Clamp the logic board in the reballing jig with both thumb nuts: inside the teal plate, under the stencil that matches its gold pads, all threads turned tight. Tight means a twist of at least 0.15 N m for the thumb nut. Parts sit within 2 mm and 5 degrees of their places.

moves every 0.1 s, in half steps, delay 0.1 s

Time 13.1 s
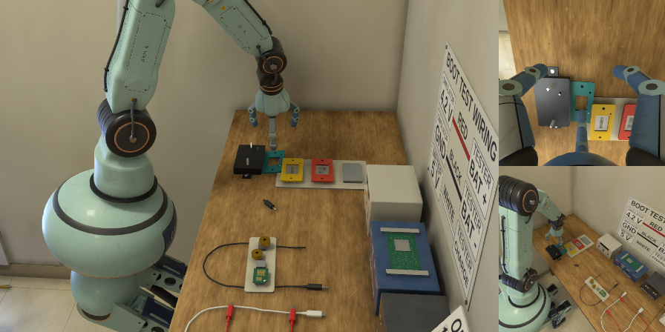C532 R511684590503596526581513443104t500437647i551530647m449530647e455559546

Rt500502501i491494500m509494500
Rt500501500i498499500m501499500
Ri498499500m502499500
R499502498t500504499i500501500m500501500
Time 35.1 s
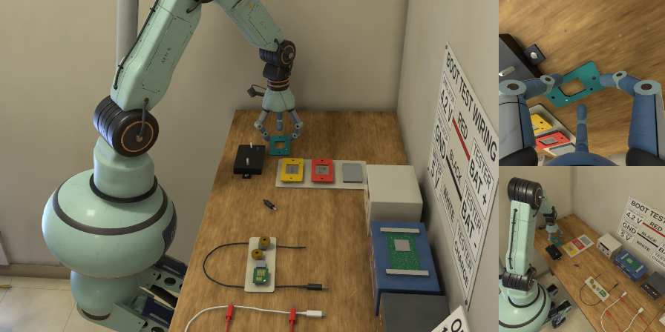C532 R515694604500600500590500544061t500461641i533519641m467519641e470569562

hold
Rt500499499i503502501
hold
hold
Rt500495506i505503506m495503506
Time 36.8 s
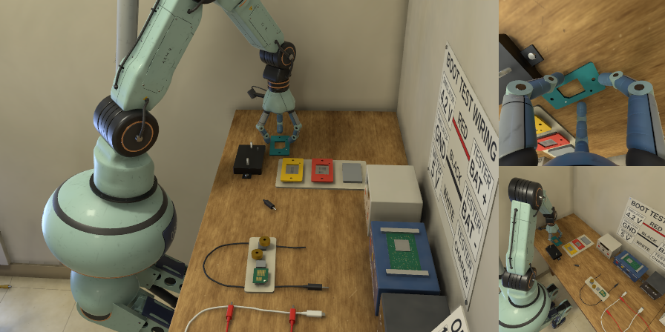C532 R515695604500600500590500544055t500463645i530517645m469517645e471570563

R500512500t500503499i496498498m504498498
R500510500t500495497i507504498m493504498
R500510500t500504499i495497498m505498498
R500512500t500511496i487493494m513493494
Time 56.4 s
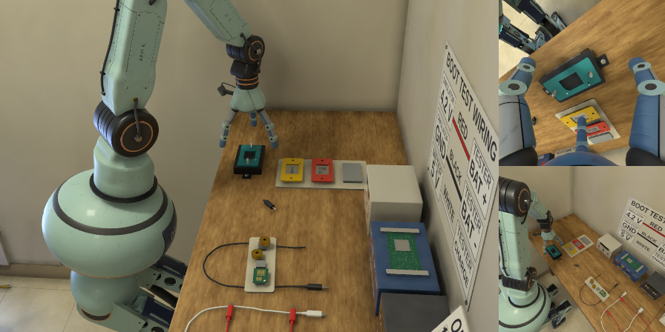C532 R494683584500600498593501537142t500418647i571541647m430541646e449557545

R501498497t500507500i495497500m506497500
R499486484500504500500t500513500i490494500m511494500
R500474462500508500500t500512500i490494500
R502474431500512500500t500510500i491495500m510494500
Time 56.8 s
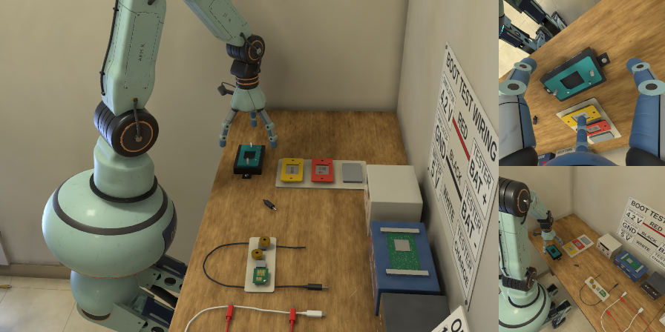C532 R494682583499600498593501536136t500424647i566538647m435538647e448557544

R503480406500516500500t500507500i491495500m510494500
R503488395499520498500t500506500i490495500m510494500
R504494389497522499500t500505500i491495500m510494500
R502498386497524499500t500506500i491494500m510494500
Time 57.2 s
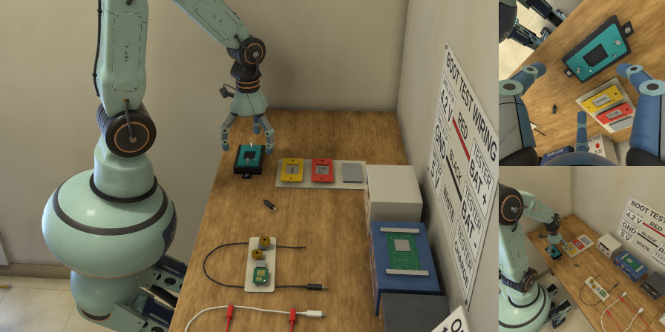C532 R495678564500600499597500525110t500435647i554532647m447530647e438555538

R502498386497528499500t500507500i491494500m510494500
R502498386497530499500t500508500i490494500m510494499
R503500387497530499500t500509500i490494498m510494495
R505500386497530499500t500509500i490494494m510494491
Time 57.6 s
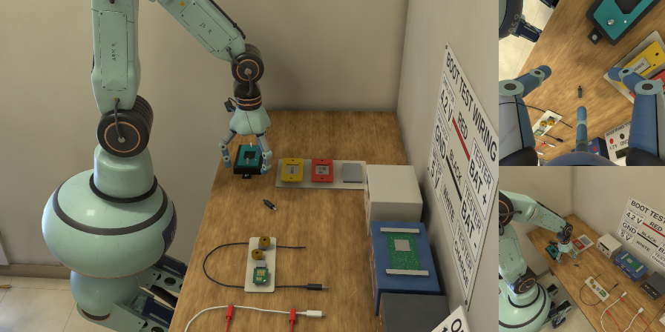C532 R495677539500600500600500505088t500443647i544525647m459524647e433554540

R504500385497530499500t500509500i489494490m510494488
R502502386498530501500t500509498i491495488m504498494
R504502385498532501500t500512492i496498494m503498495
R504502385497530499500t500512489i498499496
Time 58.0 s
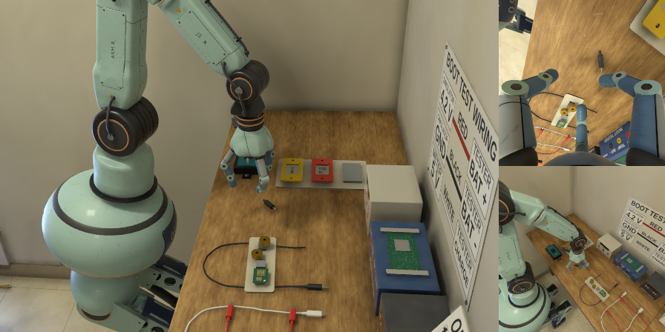C532 R496677515500600501598500482061t500454647i530517638m471517636e438555541

R502502388496528500500t500510491i499500500m501500500
R502506388497528502500t500508499i493496495m507496496
R503510387498526501500t500497504i500500499m500500499
R503514387498524501500t500499499
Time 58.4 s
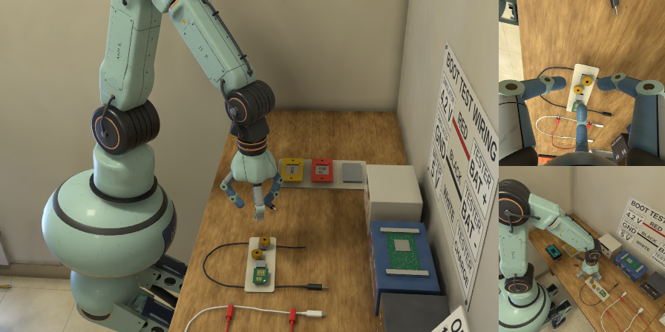C532 R497678490500600501592500461048t500467637i527516634m472516634e449557534

R503522390498522501500t500500494
R503536406497516499500
R503548425497512499500
R503546456497508499500
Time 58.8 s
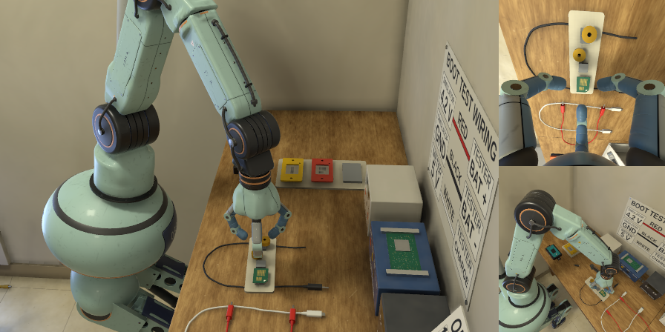C532 R498683467500600501585501447049t500467634i528516633m472516633e458563520

R501536483
R500520496
hold
R502502499
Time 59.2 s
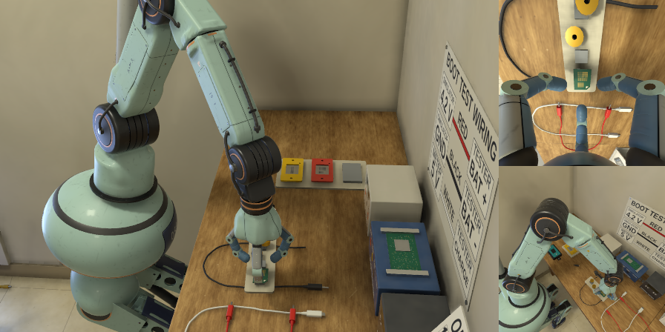C532 R498690461500600500583500444049t500468633i528516633m472516633e463567513

hold
R500504500
R501518502
R502534503500502500500
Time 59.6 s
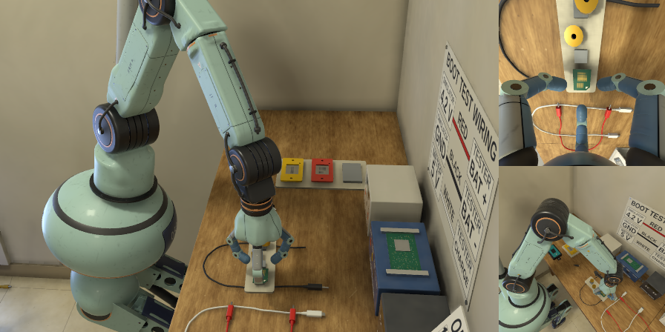C532 R498691461500600500583500444049t500468633i528516633m472516633e463567513

R501536502
R501528502
R498516501
R498504501
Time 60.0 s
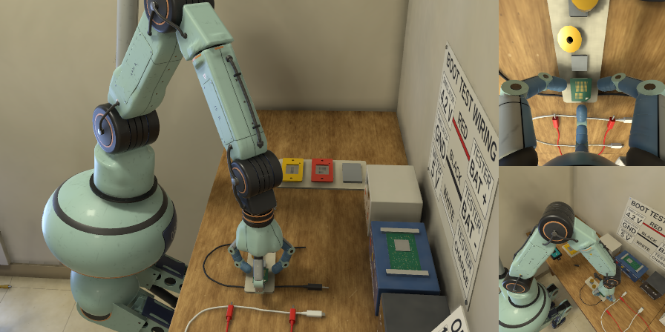C532 R498698461500600500582500443049t500468633i528516633m472516633e466570510

hold
hold
Rt500504500i496497500m504498500
R502498499
Rt500504500
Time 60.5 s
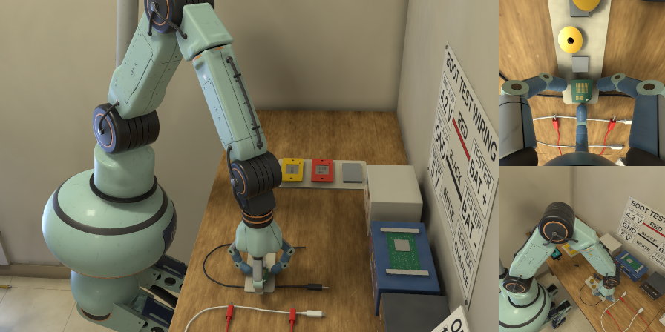C532 R498698462500600500582500443046t500469633i527515633m473515633e466570510

Ri495497500m505497500
Rt500507500i495497500m505497500
Ri495497500
Ri495497500m505497500
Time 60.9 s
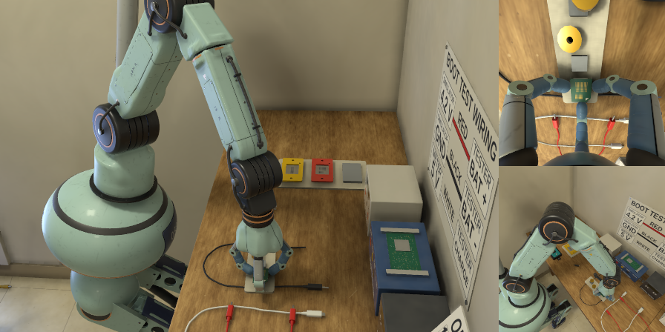C532 R498698461500600500582500443034t500475633i522512633m479512633e466570510

Rt500499499i498499499m501499499
Rt500501498i495497497m504498498
R498500501t500502497i495497496m505497497
Rm504498498
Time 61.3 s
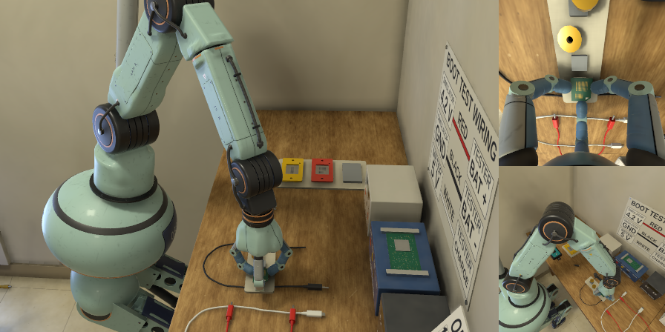C532 R498698461500600500582500443030t500475633i519511632m481511632e466570510

R500500500t500504498i496497498
R502498499
R500496500i497496499
R500492500
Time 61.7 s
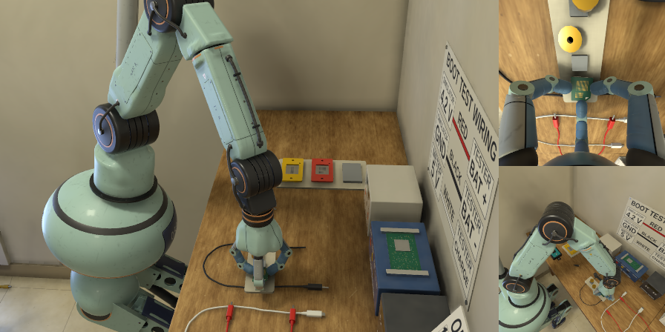C532 R498697461500600500582500443029t500476632i518511632m481510632e466570510

R500488500
R500484500
R500484500
R500488500
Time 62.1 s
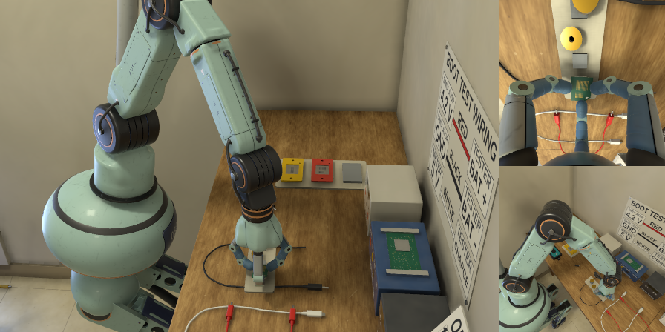C532 R498694461500600500582500443029t500476632i519511633m482510632e465569511

R500494500i497495498m503498499
hold
hold
R500482512
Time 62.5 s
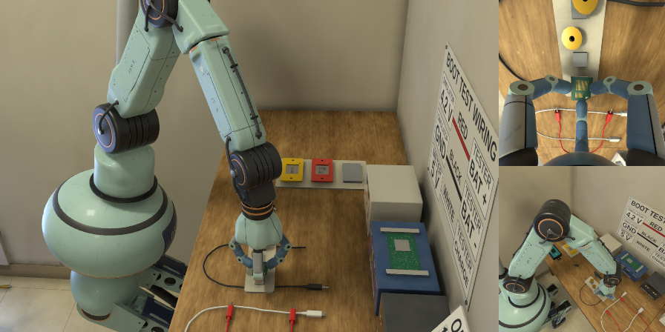C532 R498693461500600500582500443029t500475632i519511633m482510632e464568512

R499464529
R496462559498500501500t500506498i496494497m504497498
R495470588
R497480605497500502500
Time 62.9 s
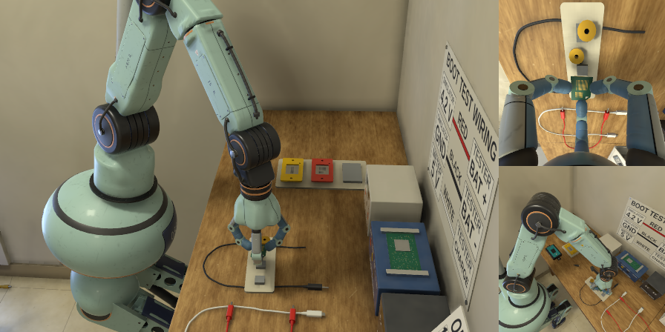C532 R498687471500600499582499443028t500476633i519511633m482510632e460564519

R497488613497500502500
R497494613497500502500
R495498614495500503500
R496498615495498503500
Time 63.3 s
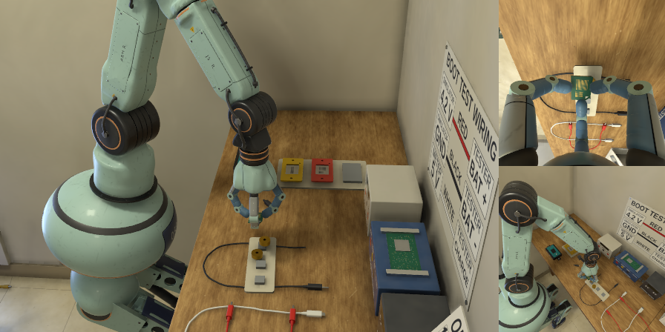C532 R497684495498600495582498443028t500476633i519510633m482510632e451558533

R496500615494498501500
R498500614494500501500
R498500614495500503500
R496502615497500502500
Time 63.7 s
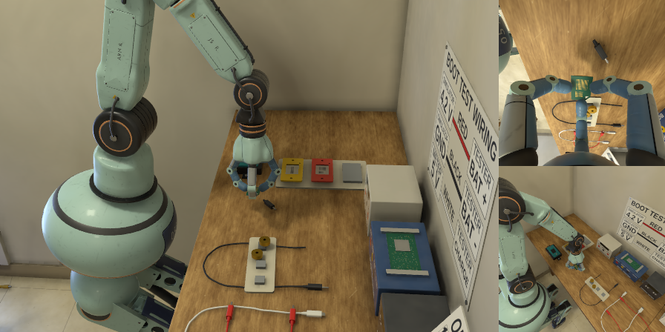C532 R496684520496599488583496444028t500476633i519510633m483510632e443556539

R496502615497500502500
R496502615498500504500
R496504615498500504500t500505496m502498498
R496506615497500502500
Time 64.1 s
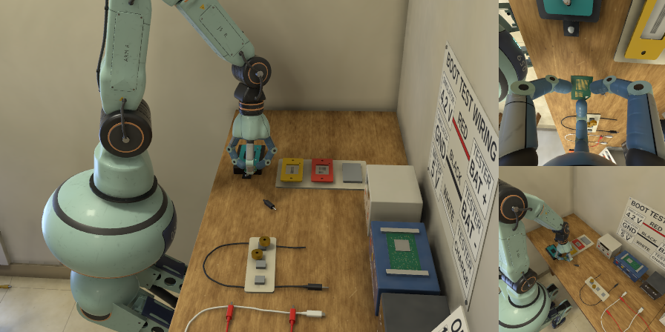C532 R494684545494598483583495444028t500476633i519510633m483510632e443556540

R496508615497500502500
R497514610499500503500
R498522595
R497528568
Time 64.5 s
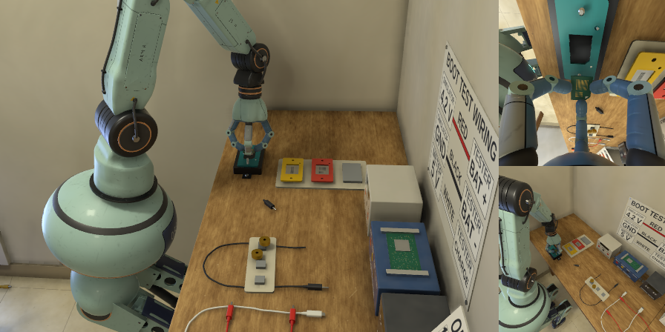C532 R493686569494598479583494445028t500475632i519510633m482509632e451558546

R498528539
R501518516
hold
hold
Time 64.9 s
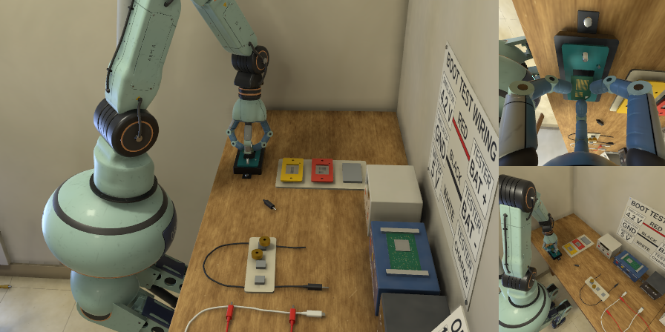C532 R493691576493598480583494445028t500475632i519510633m482509632e458561552

hold
R501506502503498501500
R504512502
R503512501
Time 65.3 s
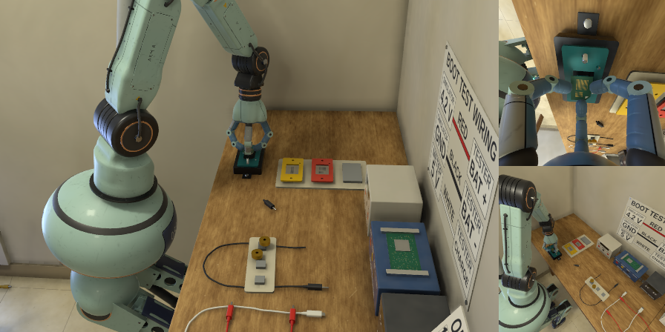C532 R493692576493598481584495445028t500475632i519510633m482509632e458561552

R500510500
R500508500
R500506500
hold
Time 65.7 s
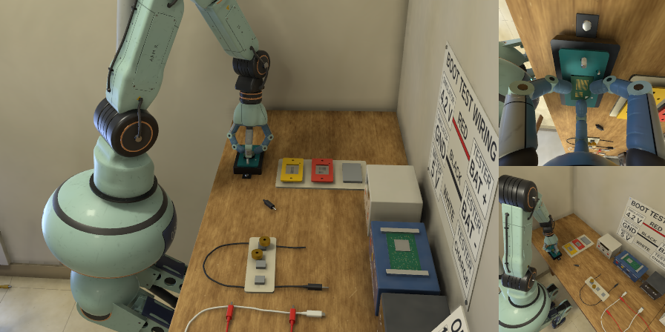C532 R493694576493598481584496445028t500475632i519510633m482509632e460562553

R500500500
Ri495494496m501498499
hold
hold
R500498500501500502500
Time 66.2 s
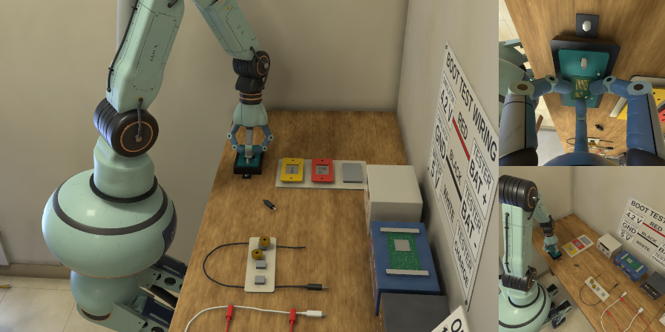C532 R493694576493598481584496445028t500475632i519510633m482509632e460562553

R503498501
R503500501499498498500
R500502500499498494500
R498500501499498491500
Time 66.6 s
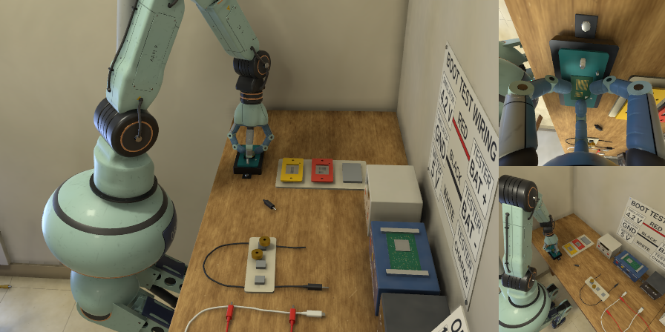C532 R494694576494598481584495446028t500475632i519510632m482509632e460562553

R499500503499498491500
hold
hold
R500498500
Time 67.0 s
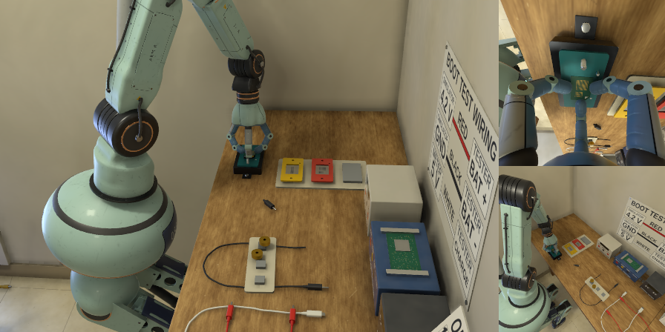C532 R494694577499598481584491447028t500475632i519510632m482509632e459561553

R499494498499500498500
hold
hold
hold
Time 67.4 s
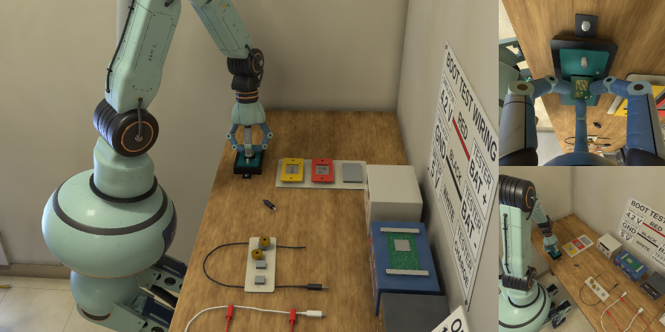C532 R494693576499598480584490447028t500475632i519510632m482509632e458561552

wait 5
R500500500496500509500
R500500500492502517500
R500502500493502511500
R500504500498500504500
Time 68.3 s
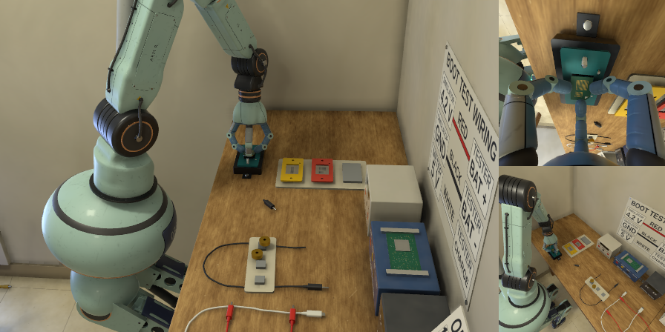C532 R493693576493597477584494447028t500475632i519510632m482509632e460562554

hold
hold
hold
R501500502
R503502501
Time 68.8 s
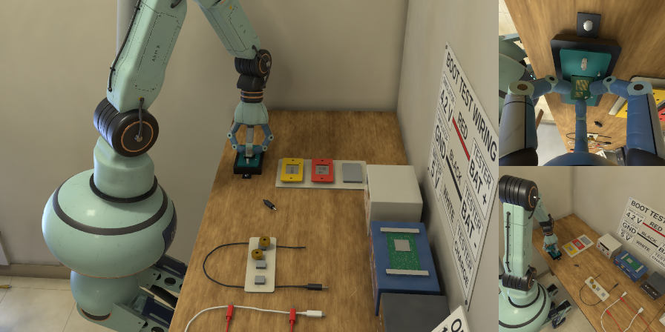C532 R493693576491597476585495447028t500475632i519510632m482509632e461563555

R503502501499498498500
R501500502499498494500
R499500503499498491500
R498500501499498491500
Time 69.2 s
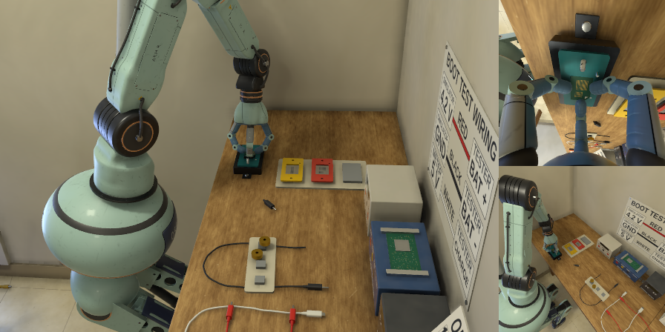C532 R494694577495597476585492448028t500475632i519510632m482509632e461563555

hold
hold
hold
R501502502t500503499i498497499m501499500
R502502503t500499500i499500500m501500500
